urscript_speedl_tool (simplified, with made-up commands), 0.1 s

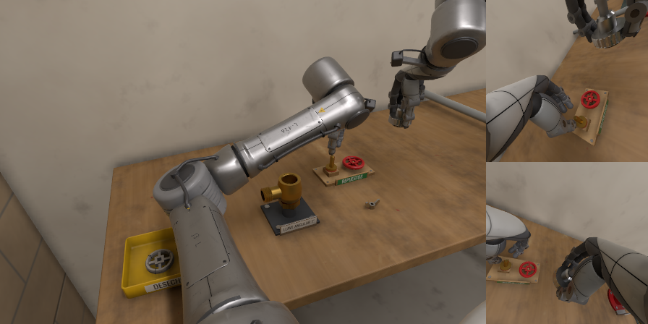R 347 321 638, 0 100 0, 14 0 99, 42, tips 14 20 134, 25 78 135, 7 79 135, -11 46 60. L 207 409 667, 0 100 0, -39 0 -92, 23, tips 15 -31 134, 26 -70 135, 7 -70 135, -11 -43 71. Base. Camera 510, -4 55 83, 100 7 0

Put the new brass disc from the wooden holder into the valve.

right: speedl(in_tool([0.000, 0.000, 0.000, 0.00, 0.00, 0.00]), a=5)
right: rq_move(188)
right: set_thumb([0.000, 0.000, 0.000])
right: set_index([0.000, 0.000, 0.000])
right: set_middle([0.000, 0.000, 0.000])
right: set_ring([0.000, 0.000, 0.000])
left: speedl(in_tool([-0.001, 0.001, 0.043, 0.00, 0.00, 0.00]), a=5)
left: rq_move(198)
left: set_thumb([0.000, 0.000, 0.000])
left: set_index([0.000, 0.000, 0.000])
left: set_middle([0.000, 0.000, 0.000])
left: set_ring([0.000, 0.000, 0.000])
set_base([0.000, 0.000, 0.00])
